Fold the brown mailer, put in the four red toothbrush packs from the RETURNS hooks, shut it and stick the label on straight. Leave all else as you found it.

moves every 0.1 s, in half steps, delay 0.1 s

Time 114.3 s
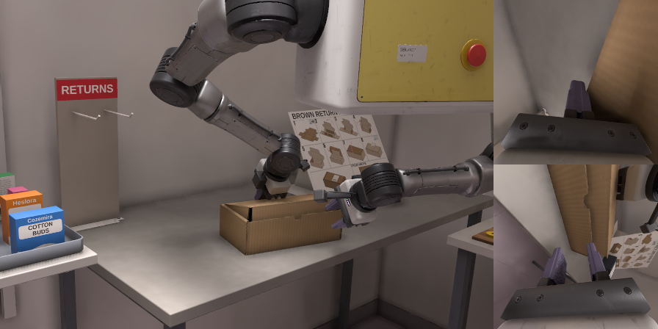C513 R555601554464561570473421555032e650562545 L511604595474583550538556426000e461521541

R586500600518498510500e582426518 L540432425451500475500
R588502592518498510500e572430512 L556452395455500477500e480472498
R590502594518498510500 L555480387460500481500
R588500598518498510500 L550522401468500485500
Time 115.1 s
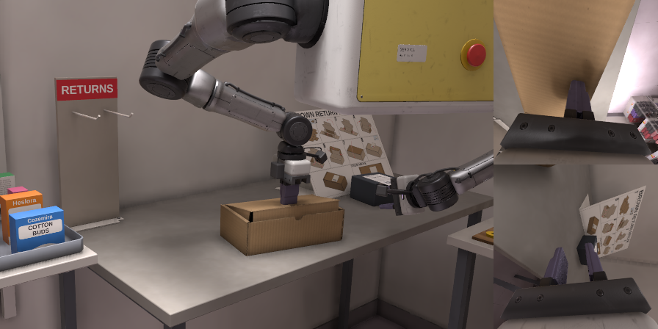C513 R591601593454535582484406532032e679535548 L526598566499600501545501411000e456520539

R588500598518498510500 L500526500
R588500594518498510500 L498514500
R584500596518498512500
R574508602518498512500
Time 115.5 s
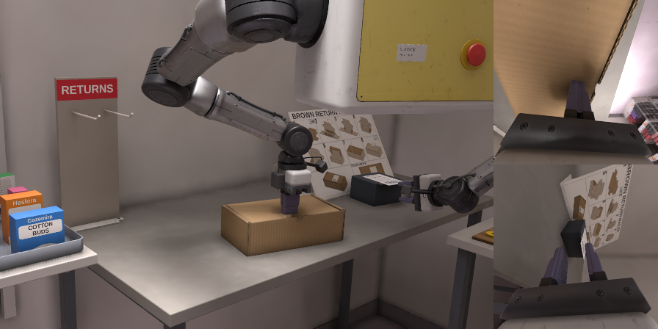C513 R612601617450518585491402516032e681530550 L527604565500600501545501411000e458523539

R554514603518498512500
R516522586516498510500
R483524560512498508500
R479518531506500504500
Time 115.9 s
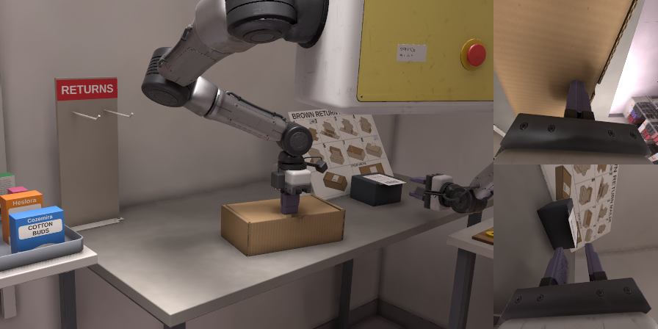C513 R624604638447503585499400503032e672537555 L527604565500600500545500411000e458523539

R490506510
L500508500
hold
hold
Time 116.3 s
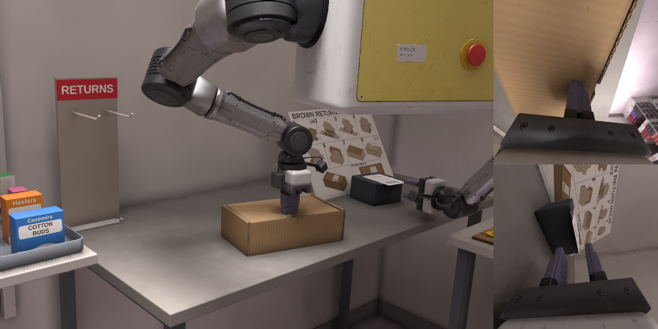C513 R621606642447500585500400500032e666541557 L527604565500600500545500411000e458523539

hold
R488500516 L508474500
R477498535 L512442506e496462514
R469496545 L491432546
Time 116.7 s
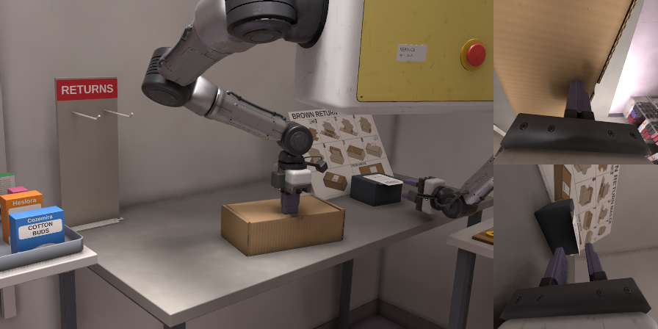C513 R621606643447500585500400500032e665541558 L528602564500600500545500411000e458522539

R469496545500502500484 L464444583
R475500535 L458464587
R483500524500500500468 L466480569
R492500512 L483492536
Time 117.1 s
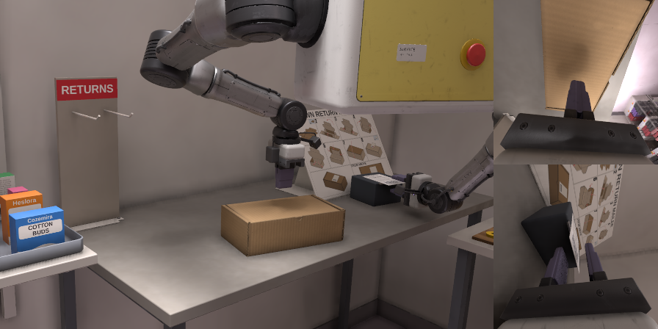C513 R614605652448500585501400500030e657543563 L522590578500600500545500411000e456513542

L496498512
hold
hold
hold
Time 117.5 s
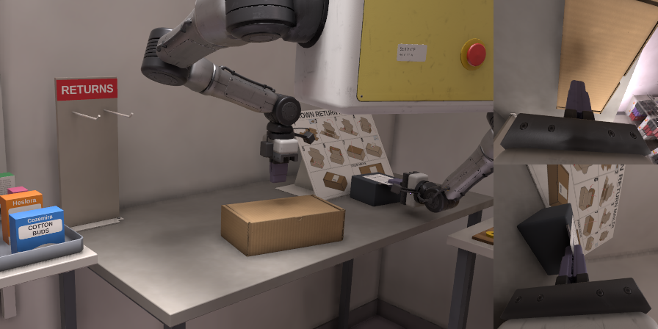C513 R613605654447500585500400500000e656544564 L520589583500600500545500411000e456512542

hold
hold
R502488498
R502468494
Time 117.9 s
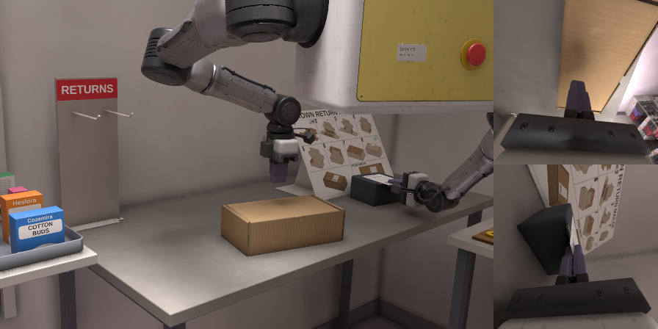C513 R613605654447500585500400500000e656544564 L520589583500600500545501411000e456512542

R498434480e564452490
R487410460500502500500e582438480
R462430431
R438468403
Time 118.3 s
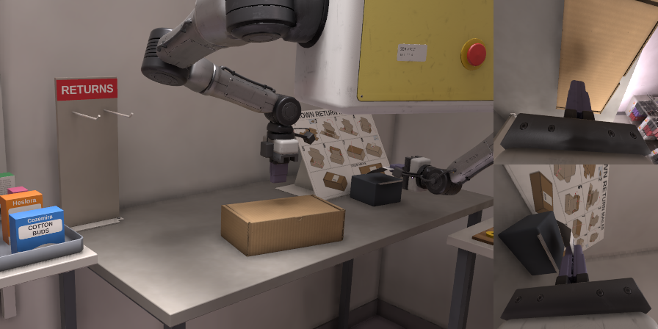C513 R612593649448500586500400500000e668535561 L520589583500600500545501411000e456512542

R423492390498500500500
R423496390500502500500
R427496392500502500500
R427498392500502500500e496526482
